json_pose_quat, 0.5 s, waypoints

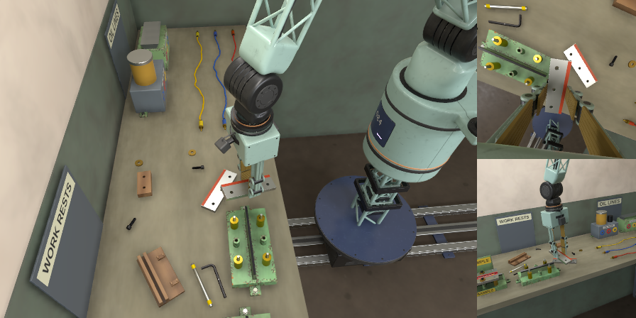R 631 261 119, -2 -5 -100, 28 -96 4, 45. Base. Camera 718 784 849, -7 -64 -77, -100 10 0
{"arm": {"position": [0.631, 0.261, 0.119], "rotation": [0.023, 0.990, 0.140, -0.014], "gripper": 0.045}, "base": [0.000, 0.000, 0.000]}

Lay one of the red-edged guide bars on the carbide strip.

{"arm": {"position": [0.643, 0.300, 0.130], "rotation": [-0.017, 0.991, -0.135, -0.006], "gripper": 0.034}}
